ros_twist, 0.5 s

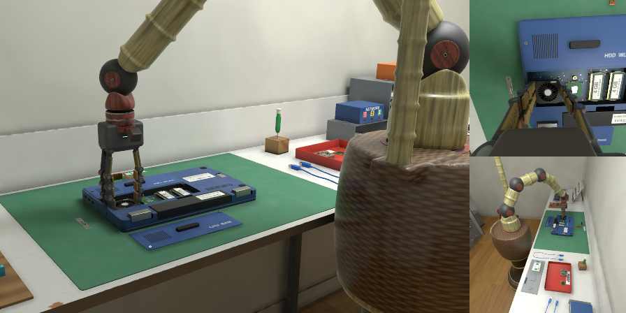R 499 479 42, 0 0 -100, -4 -100 0, 56. Base. Camera -498 965 448, 74 -61 -27, -63 -78 2

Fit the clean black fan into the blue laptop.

twist: {linear: {x: -0.001, y: -0.003, z: -0.013}, angular: {x: 0.00, y: 0.00, z: 0.00}}
gripper: {position: 0.047}
cmd_vel: {linear: {x: 0.000, y: 0.000}, angular: {z: 0.000}}
